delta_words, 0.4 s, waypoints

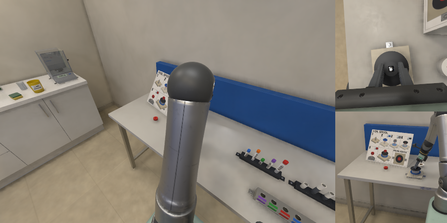R 77 585 550, -30 92 27, 67 0 74, 30. Base. Camera 667, 0 61 79, 100 0 0

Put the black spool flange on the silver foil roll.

R down 2 open 14 B500500500
